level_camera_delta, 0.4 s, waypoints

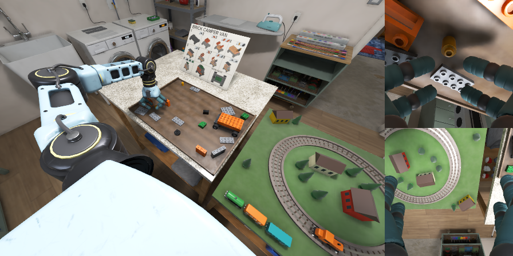R 445 107 194, 0 100 0, -76 0 65, 112, tips 19 -66 131, 19 66 131, -19 66 131, -19 -66 131. L -206 495 509, -1 98 -20, 100 0 -8, 25, tips 19 21 109, 19 -21 109, -19 -21 109, -19 21 109. Base. Head 40 53. Camera 1408, 0 80 60, 100 0 0

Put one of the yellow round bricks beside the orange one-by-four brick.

R500500500i500500500m500500500 L500520501500500500501t500500500i500500500m500500500r500500500 B500500500
